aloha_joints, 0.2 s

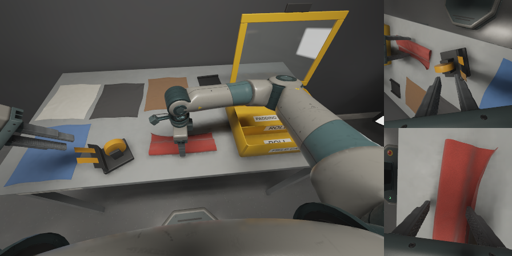R joints 72 17 -88 117 -107 94 10, 449 6 887, 0 0 -100, 100 -2 0, 84. L joints 110 97 -107 133 -73 66 -123, 404 374 1045, 21 -49 -84, -35 77 -54, 32. Torso joints 744. Base. Head -6 54. Camera 127 -4 1459, 58 -6 -81, -10 -100 0
[1.927, 1.692, -1.871, 2.313, -1.268, 1.155, -2.149, 0.25, 1.252, 0.297, -1.539, 2.043, -1.870, 1.649, 0.177, 0.65, 0.744, 0.000, 0.000, 0.000, -0.099, 0.949]

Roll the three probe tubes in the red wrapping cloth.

[1.945, 1.826, -1.914, 2.225, -1.202, 1.148, -2.334, 0.25, 1.224, 0.300, -1.562, 2.029, -1.913, 1.624, 0.165, 0.65, 0.744, 0.000, 0.000, 0.000, -0.099, 0.949]
